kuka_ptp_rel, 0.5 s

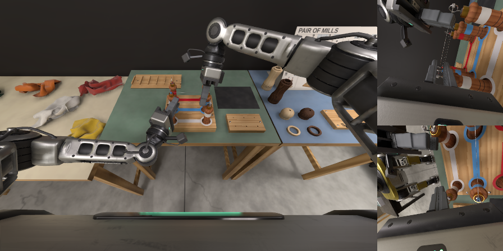R joints 84 18 -87 69 110 -97 -36, 449 -52 160, -42 17 -89, 91 0 -42, 0. L joints 49 40 -100 120 -56 -69 14, 447 48 157, 93 -36 7, 8 1 -100, 16. Torso joints 477. Base. Head 0 55. Camera 112 0 489, 57 0 -82, 0 -100 0

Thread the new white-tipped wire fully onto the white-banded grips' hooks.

L: PTP_REL {A1 -0.09, A2 -0.03, A3 -0.05, A4 -0.03, A5 -0.30, A6 -0.12, A7 0.00}
L: GRIP(0.0)
